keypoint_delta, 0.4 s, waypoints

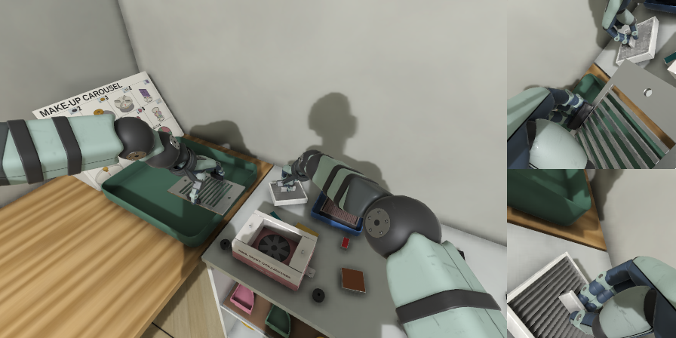R 114 553 558, 0 100 0, -25 0 97, 1, tips 13 31 104, 20 46 105, 6 44 106, -8 34 51. L -118 438 442, -1 100 0, -50 0 -86, 81, tips 14 18 99, 17 -95 101, 4 -94 103, -10 -94 101. Base. Camera 592, 0 65 76, 100 0 0

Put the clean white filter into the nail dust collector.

R500428497498500504501500495t501516494i500494498m498492496r500500498 L500499500t496484504i500513504m500508502r501506502 B500500500
